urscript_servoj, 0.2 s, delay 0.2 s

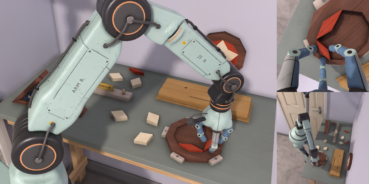R joints 33 24 101 7 47 -67, 397 -270 917, 0 0 -100, 87 49 0, 38, tips 0 -26 146, 24 14 147, -23 14 146. Torso joints 235. Base. Camera -283 -524 1621, 62 51 -59, 64 -77 1
servoj([0.5828, 0.4140, 1.7682, 0.1293, 0.8212, -1.1770])
rq_move(187)
set_thumb([0.000, -0.026, 0.146])
set_index([0.024, 0.014, 0.147])
set_middle([-0.023, 0.014, 0.146])
set_torso([0.235])
set_base([0.000, 0.000, 0.0000])

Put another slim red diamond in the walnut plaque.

servoj([0.5893, 0.4193, 1.7590, 0.1300, 0.8257, -1.1835])
rq_move(185)
set_thumb([0.000, -0.027, 0.147])
set_middle([-0.024, 0.014, 0.146])
